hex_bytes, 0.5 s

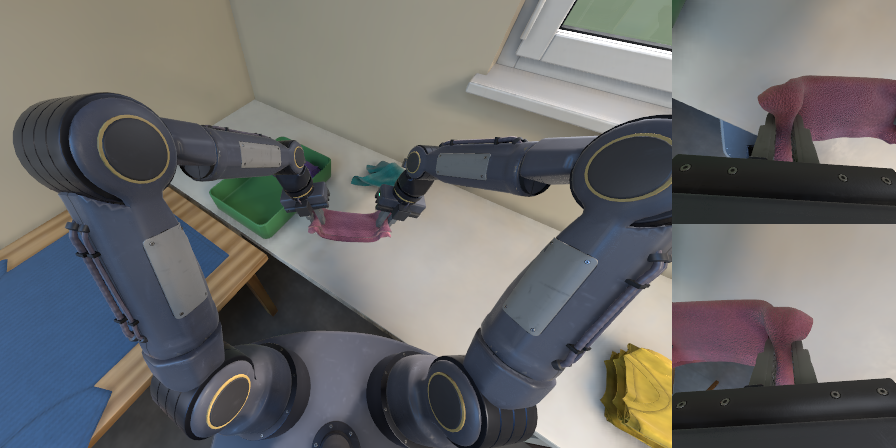R 130 572 401, -26 97 1, 96 26 -5, 15. L -49 571 411, 26 96 -1, 96 -26 -5, 15. Base. Head 3 55. Camera 728, 0 82 57, 100 0 0

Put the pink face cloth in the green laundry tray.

8058147FF800800800E4780480C80E807800800E608B58A596A800800
